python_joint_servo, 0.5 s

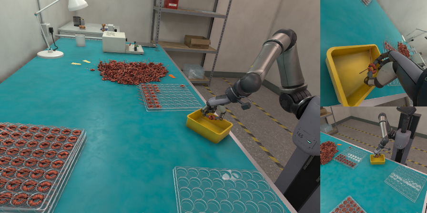R joints 158 18 29 114 -75 -54 95, 493 -114 49, -1 0 -100, 87 -50 -1, 13, tips 14 21 91, 15 56 91, 5 38 54, -8 36 48. Torso joints 492. Camera 861 469 449, -22 -84 -49, -98 19 11
arm.servo_j([2.762, 0.317, 0.510, 1.983, -1.303, -0.943, 1.663])
arm.gripper.move(0.013)
arm.move_thumb(0.014, 0.021, 0.091)
arm.move_index(0.015, 0.056, 0.091)
arm.move_middle(0.005, 0.038, 0.054)
arm.move_ring(-0.008, 0.036, 0.048)
torso.move(0.492)

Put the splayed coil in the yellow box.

arm.servo_j([2.694, 0.265, 0.462, 2.029, -1.406, -0.848, 1.804])
arm.gripper.move(0.012)
arm.move_index(0.015, 0.056, 0.092)
arm.move_ring(-0.008, 0.035, 0.049)
